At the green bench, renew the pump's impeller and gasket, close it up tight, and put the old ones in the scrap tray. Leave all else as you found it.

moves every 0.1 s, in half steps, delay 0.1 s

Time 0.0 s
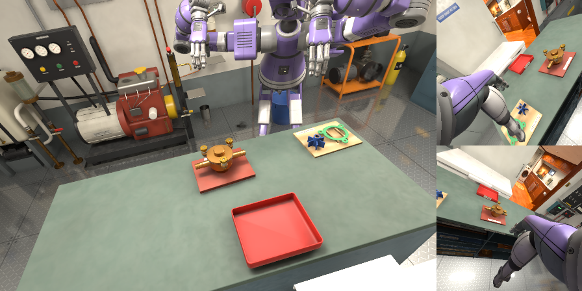C541 R476583477500600500483500402096t515488623i521606624m504606625r487607622e445582547 L568581432500600500517500598096t515512623i521394624m504394625r487393622e645553452

hold
R500496500 L500496500
R500486500e500490498 L500484500e492506488
R500472502e500476498 L500470502e487504482
R500458502e500464496 L500460502e488494486
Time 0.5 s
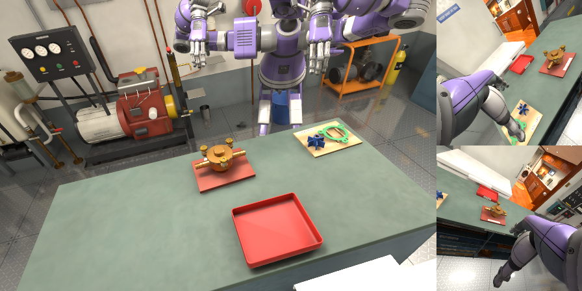C541 R476580477500600500483500402096t515488623i521606624m504606625r487607622e445581546 L568578432500600500517500598096t515512623i521394624m504394625r487393622e645553451

R500450500498500500500e500458494 L500452502498500500500e486486490
R500454500e500460496 L500454500e488482492
R500460500e500462500 L500460500e490480496
R500464500e500462502 L500464500e494478498
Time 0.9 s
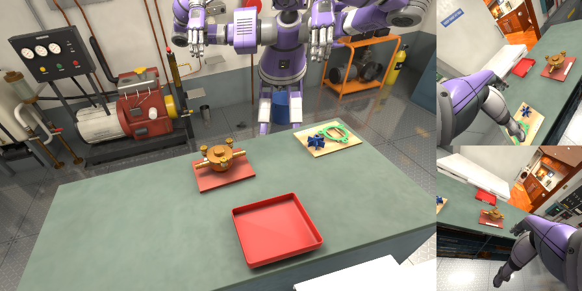C541 R476569477500600499483499402096t515488623i521606624m504606625r487607622e444571545 L568568432499600499517501598096t515512623i521394624m504394625r487393622e641549449

R500464500e500460502 L500462500e492474498
R500460500e500458502 L500460500e492472498
R500458500e500458502 L500460500e492472498
R500458500e500456504 L500458500e492472500
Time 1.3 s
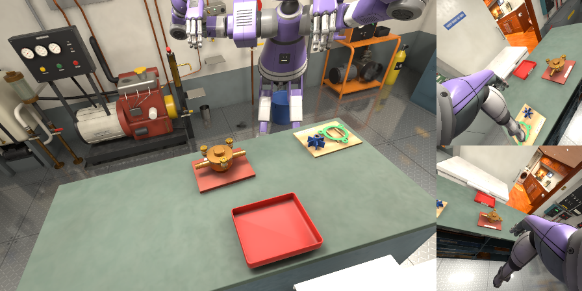C541 R476561477500600499483499402096t515488623i521606624m504606625r487607622e445562545 L568559433499600499517501598096t515512623i521394624m504394625r487393622e640544449

R500458500e500454504 L500458500e492470500
R500456500e502452504 L498456500e492470500
R500454500e502450504 L500454500e490472500
R500458500e502452508 L500460498e490474500
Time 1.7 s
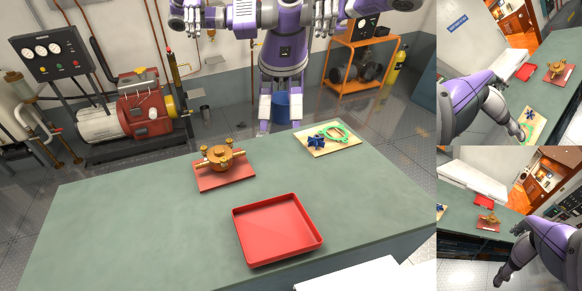C541 R476551477500600499483499402096t515488623i521606624m504606625r487607622e445552546 L568549433499600499517501598096t515512623i521394624m504394625r487393622e638537449

R500472498e502458514 L500472498e494480500
R500488498502500500500e502474510 L500488498502500500500e496494500
Re500490502 L498500498
hold
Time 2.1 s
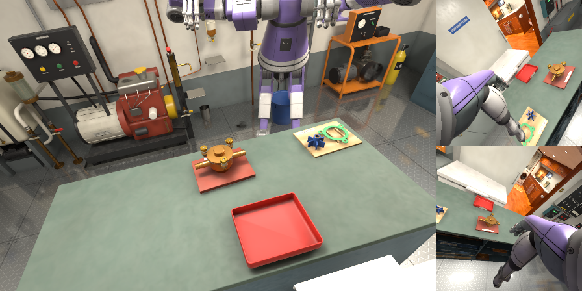C541 R476548477500600501483501402096t515488623i521606624m504606625r487607622e445546548 L568546432499600500517500598096t515512623i521394624m504394625r487393622e637536449

R500498500
hold
hold
hold
B501498501
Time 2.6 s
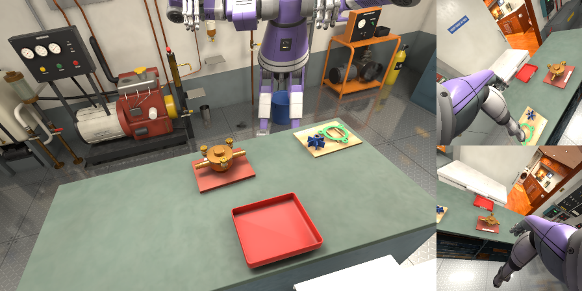C541 R476548477500600500483500402096t515488623i521606624m504606625r487607622e445546548 L568546432499600500517500598096t515512623i521394624m504394625r487393622e637536449

B503494503
B504491505
B505489506
L500500500 B506486507
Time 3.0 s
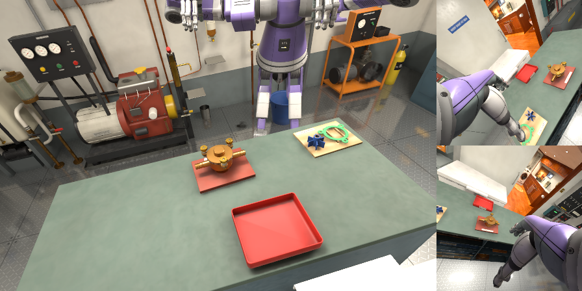C541 R474548475500600500484500401096t515488623i521606624m504606625r487607622e443546546 L566546431499600500516500599096t515512623i521394624m504394625r487393622e636536449

B508483509
B509481511
B511479512
B511477513
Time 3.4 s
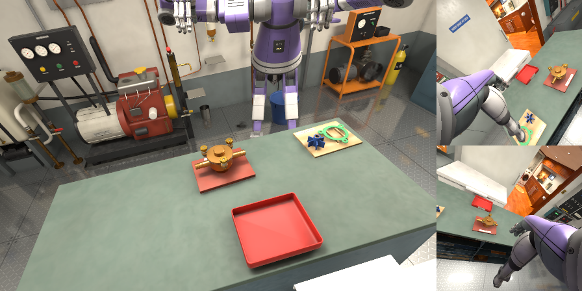C541 R467548469500600500487500401096t515488623i521606624m504606625r487607622e433546539 L561546429499600500513500599096t515512623i521394624m504394625r487393622e630536448

B512474514
B513471515
B515469516
B516468518
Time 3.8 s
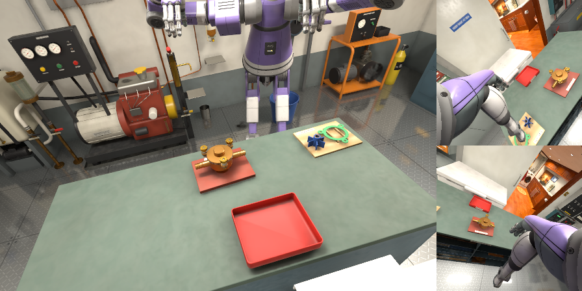C541 R459548463500600500491500400096t515488623i521606624m504606625r487607622e425546532 L555546425499600500509500600096t515512623i521394624m504394625r487393622e624536448

B516467519
B517465519
B517464519
B518462521
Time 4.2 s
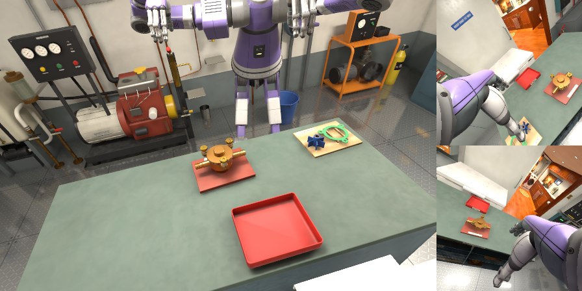C541 R449548452500600500496500400096t515488623i521606624m504606625r487607622e410546520 L546546420499600500504500600096t515512623i521394624m504394625r487393622e614536446

B519461522
B519461521
B520460521
B520459522
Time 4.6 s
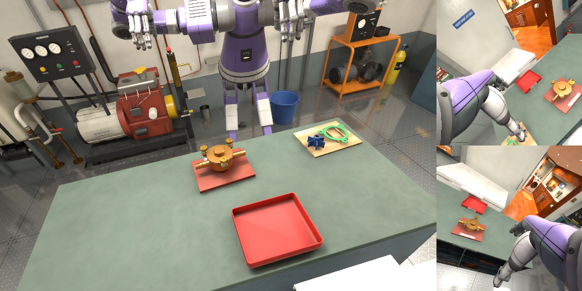C541 R437548439500600500502500400096t515488623i521606624m504606625r487607622e395546504 L536546413499600500498500600096t515512623i521394624m504394625r487393622e603536444

B520459523
B519460522
B519460522
B519460522
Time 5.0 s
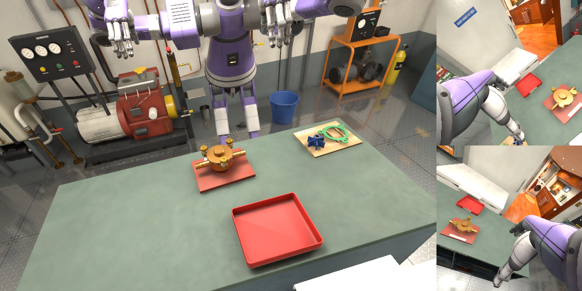C541 R426548425500600500509500400096t515488623i521606624m504606625r487607622e380546487 L527546406499600500491500600096t515512623i521394624m504394625r487393622e591536440

B519461521
B519462521
B518463520
B517464520
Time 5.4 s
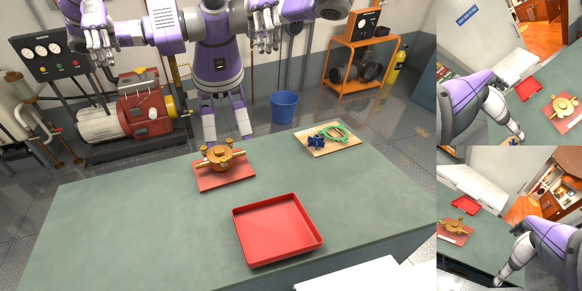C541 R416548408500600500516500401096t515488623i521606624m504606625r487607622e363546466 L517546397499600500484500599096t515512623i521394624m504394625r487393622e577536435

B516465519
B516467518
B515469517
B514471516
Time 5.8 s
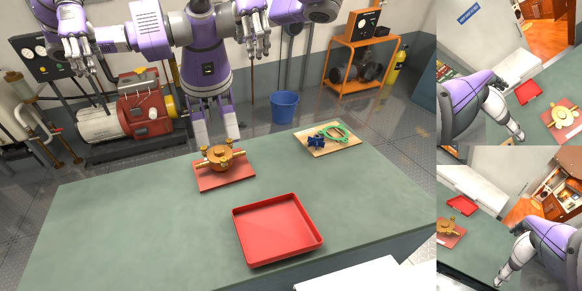C541 R408548396500600500521500402096t515488623i521606624m504606625r487607622e353546450 L510546389500600500479500598096t515512623i521394624m504394625r487393622e568536431

B513473515
B512475513
B511477512
B510480511
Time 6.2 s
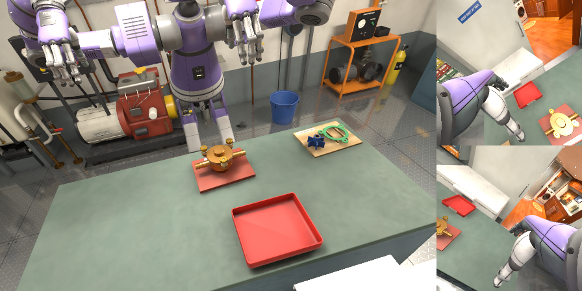C541 R403548386500600500525500403096t515488623i521606624m504606625r487607622e345546438 L505546384499600500475500597096t515512623i521394624m504394625r487393622e561536428

B508482510
B507485508
B506487507
B505490505
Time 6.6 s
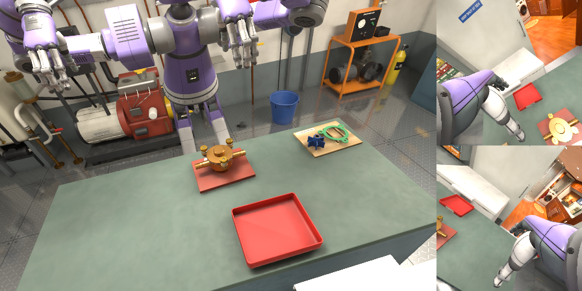C541 R400548380500600500528500404096t515488623i521606624m504606625r487607622e342546431 L502546380500600500472500596096t515512623i521394624m504394625r487393622e558536426

B503493504
hold
hold
hold
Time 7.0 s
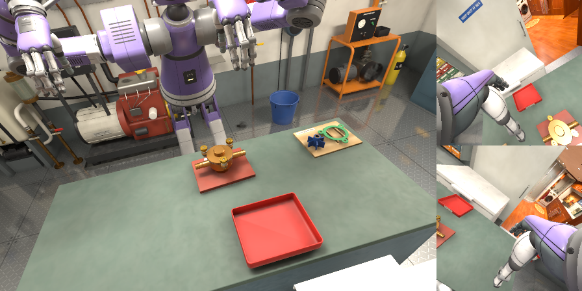C541 R399548378500600500529500404096t515488623i521606624m504606625r487607622e340546428 L501546379500600500472500596096t515512623i521394624m504394625r487393622e556536425

hold
hold
hold
hold
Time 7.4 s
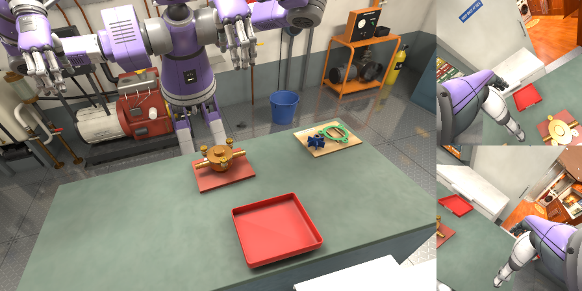C541 R399548378500600500529500404096t515488623i521606624m504606625r487607622e340546428 L501546379500600500472500596096t515512623i521394624m504394625r487393622e556536425

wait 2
Ri501500500r500487501
Ri502500500m501500500r500460494
Rm502500500r502439468
Ri502500500m502500500r503449451
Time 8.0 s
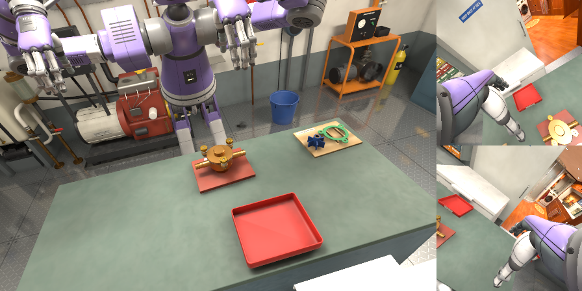C541 R399548378500600500529500404096t515488623i522605624m504606625r487578620e340546428 L501546379500600500472500596096t515512623i521394624m504394625r487393622e556536425

Rr503475452
hold
Rr500500491
Rr500500498
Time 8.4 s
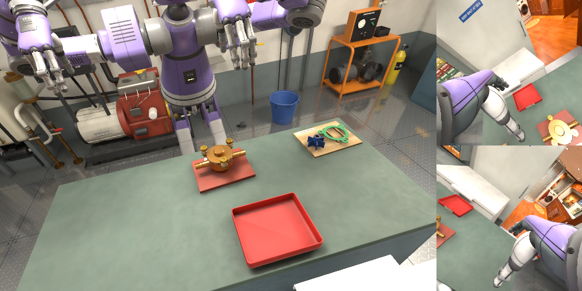C541 R399548378500600500529500404096t515488623i524605624m506606625r490540568e340546428 L501546379499600500472500596096t515512623i521394624m504394625r487393622e556536425

Lm500503500
Li498500500m500520498r500513502
Li496500500m500547483r500540494
Li495500500m502556459r502561468
Lm502540454r503552450
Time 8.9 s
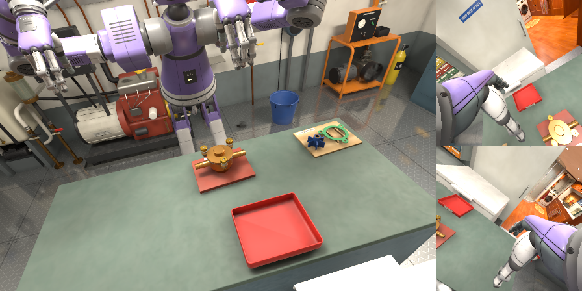C541 R399548378500600500529500404096t515488623i524605624m506606625r490540567e340546428 L501546379499600500472500596085t515512623i518395624m504429617r487422620e556536425

Li498500500m502516467r503525452
hold
Lm500500496r500499491
Lr500500498
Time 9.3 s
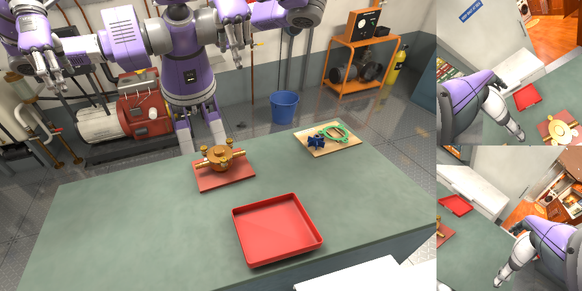C541 R399548378500600500529500404096t515488623i524605624m506606625r490540567e340546428 L501546379500600500472500596072t515512623i516395624m506456576r490460568e556536425

R500500498 Lm500500499r500500499
R504502492498504498500
R509506482496508494500
R513510470494512490500
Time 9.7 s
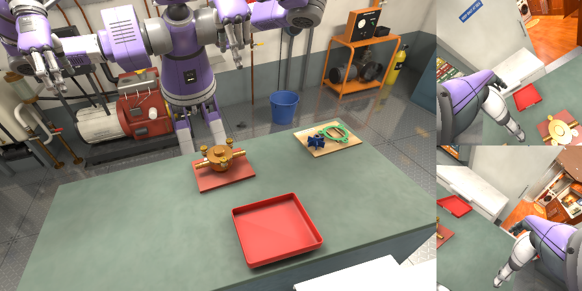C541 R400548377501600499527499404096t515488623i524605624m506606625r490540567e340546428 L501546379500600500472500596072t515512623i516394624m506456574r490460566e556536425

R519514457490518486500
R524518447487522482500
R528520441483522481500
R532524435481522477500
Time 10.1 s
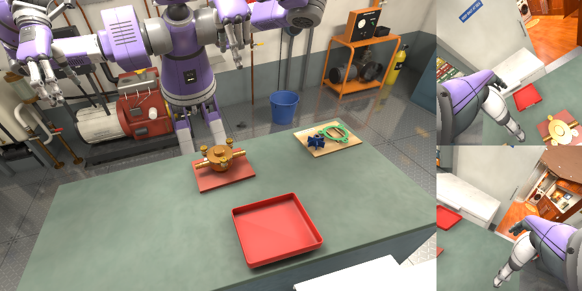C541 R405552365513599489511488401096t515488623i524605624m506606625r490540567e340547427 L501546379500600500472500596072t515512623i516394624m506456574r490460566e556536425

R538526433479522473500
R546528434477518469500
R554532442475512465500
R562536452475504461500
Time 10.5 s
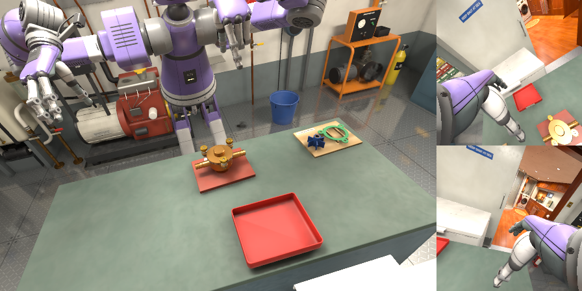C541 R415558350531591471493472404096t515488623i524605624m506606625r490540567e341548425 L501546379500600500472500596072t515512623i516394624m506456574r490460566e556536425

R571538468477496459500
R580538485481486457500
R578528505481478457500
R571508520479470459500
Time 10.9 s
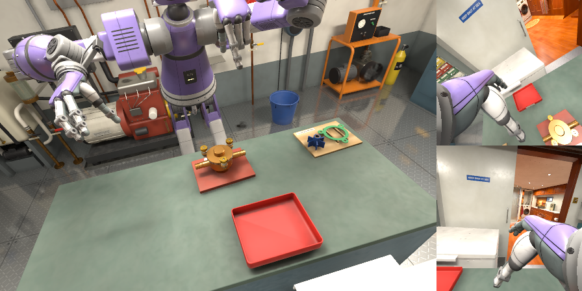C541 R430564345555575463490461408096t515488623i524605624m506606625r490540567e341550424 L501546379500600500472500596072t515512623i516394624m506456574r490460566e556536425

R557484528475464463500
R539464535469460473500
R527458541463456483500
R516466549464456495500
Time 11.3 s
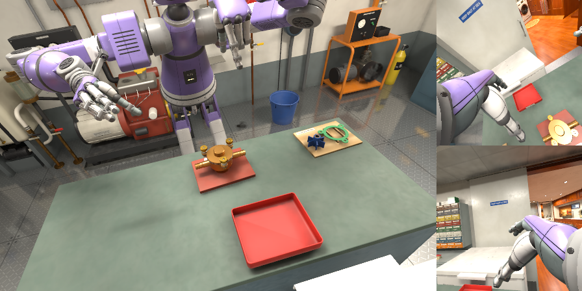C541 R443558353581550469506441419096t515488623i524605624m506606625r490540567e340553428 L501546379499600500472500596072t515512623i516394624m506456574r490460566e556536425

R508486558468454505500
R500512562474454515500
R492538562481456525500
R484562561489460534500
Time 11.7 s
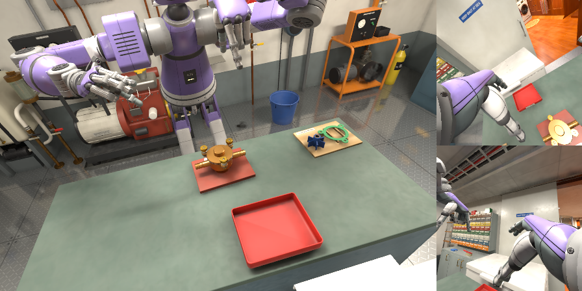C541 R444558365584552484532430436096t515488623i524605624m506606625r490540567e338554432 L501546379499600500472500596072t515512623i516394624m506456574r490460566e556536425

R472578553495466542500
R462590545500470548500
R451596538500474552500
R443592526498476554500
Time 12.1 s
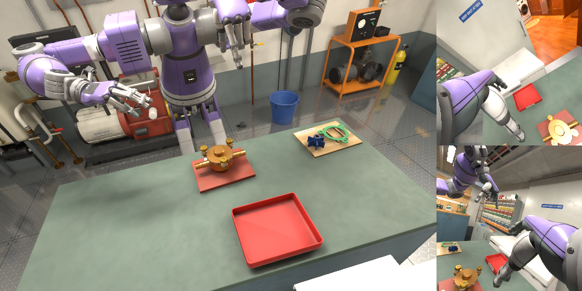C541 R435579377562579502569447452096t515488623i524605624m506606625r490540567e337552439 L501546379499600500472500596072t515512623i516394624m506456574r490460566e556536425

R439582518494476556500
R438570510490476552500
R440556506488474548500
R446540502489476542500
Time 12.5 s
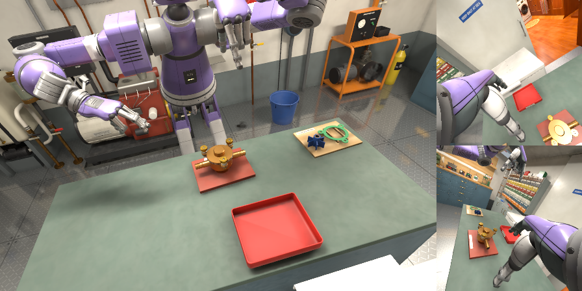C541 R423594380532595505590472466096t515488623i524605624m506606625r490540567e336552439 L501546379499600500472500596072t515512623i516394624m506456574r490460566e556536425

R452528498489478536500
R458522497491480530500
R466516497495484524500
R476510497497488518500
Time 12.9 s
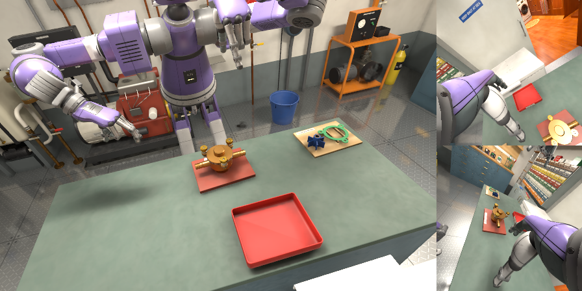C541 R412600380507600501598494482096t515488623i524605624m506606625r490540567e337552437 L501546379500600500472500596072t515512623i516394624m506456574r490460566e556536425

R486504498496492510500
R494502498
R498500500
hold
